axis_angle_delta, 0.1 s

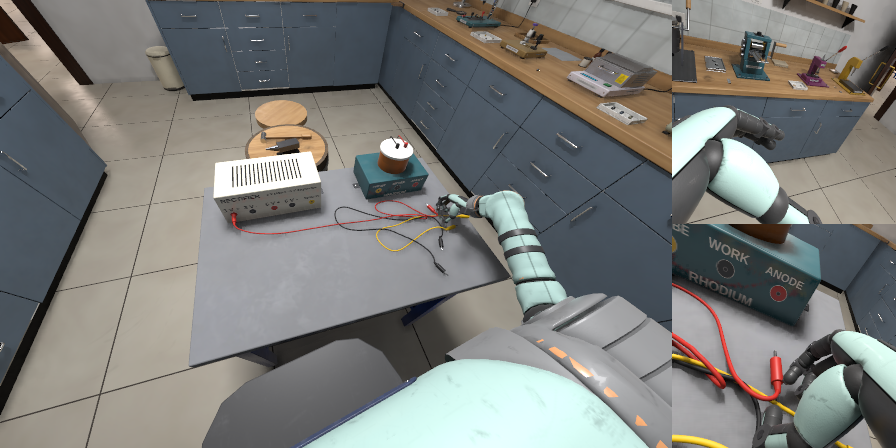R 413 -555 18, 13 31 -94, 93 -37 1, 14, tips 14 21 90, 14 58 92, 5 37 63. L 483 361 544, 84 -24 -49, -21 -97 12, 81, tips 13 10 103, 18 -89 104, 3 -89 105. Base. Head -23 47. Camera 135 -32 587, 52 -27 -81, -39 -92 5

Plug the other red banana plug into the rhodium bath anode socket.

right position: 0.2 -1.2 1.0; rotation: 0.37 -0.15 -0.92 6.3; gripper: 1.4; thumb: 0.0 0.0 0.0; index: 0.0 0.0 0.0; middle: 0.0 0.0 0.0
left position: 0.0 0.0 0.0
base: 0.0 0.0 0.0
head: 0.0 -0.2
